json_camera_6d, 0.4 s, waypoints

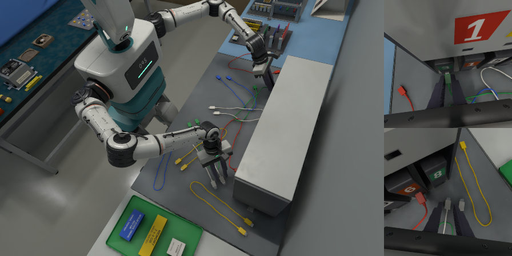R 123 204 959, 25 74 63, -91 40 -11, 30. L 401 -208 1134, 50 61 62, -46 79 -41, 16. Base. Camera 968, -13 -51 -85
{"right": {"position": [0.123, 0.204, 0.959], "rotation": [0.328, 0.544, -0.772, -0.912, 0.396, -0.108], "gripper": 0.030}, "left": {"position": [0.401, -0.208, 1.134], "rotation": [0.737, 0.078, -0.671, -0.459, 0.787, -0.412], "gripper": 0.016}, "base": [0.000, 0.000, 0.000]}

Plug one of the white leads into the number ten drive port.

{"right": {"position": [0.127, 0.215, 0.971], "rotation": [0.322, 0.546, -0.773, -0.914, 0.392, -0.104], "gripper": 0.030}, "left": {"position": [0.414, -0.204, 1.129], "rotation": [0.735, 0.081, -0.674, -0.462, 0.786, -0.410], "gripper": 0.000}, "base": [0.000, 0.000, 0.000]}
